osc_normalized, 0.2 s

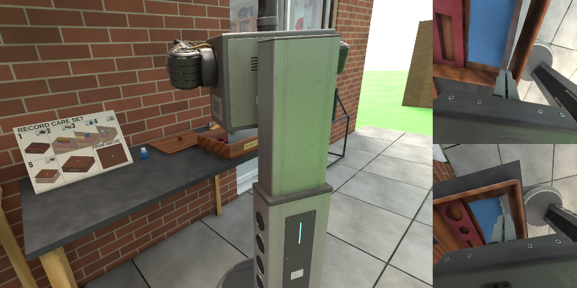R 489 -178 128, 0 0 -100, -91 -41 0, 2. L 410 4 127, 0 0 -100, -91 -41 0, 2. Base. Camera -671 375 491, 91 -24 -35, -28 -96 -7

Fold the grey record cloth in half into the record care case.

[0.117, 0.054, -0.112, 0.000, 0.000, 0.000, 0.89, 0.117, 0.053, -0.115, 0.000, 0.000, 0.000, 0.90, 0.000, 0.000, 0.000]
